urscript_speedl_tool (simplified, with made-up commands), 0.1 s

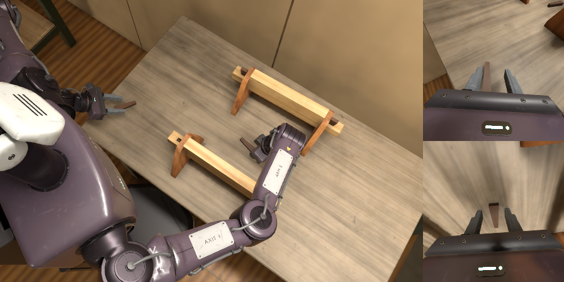R 168 1194 379, -17 97 19, -73 0 -69, 46. L -341 1182 553, 74 63 24, 30 0 -95, 46. Base. Camera 2017, 0 94 33, 100 0 0

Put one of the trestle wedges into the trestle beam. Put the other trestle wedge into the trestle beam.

right: speedl(in_tool([0.000, 0.000, 0.000, 0.00, 0.00, 0.00]), a=5)
right: rq_move(149)
left: speedl(in_tool([-0.098, -0.056, -0.058, 0.10, 0.08, -0.14]), a=5)
left: rq_move(149)
set_base([0.000, 0.000, 0.00])
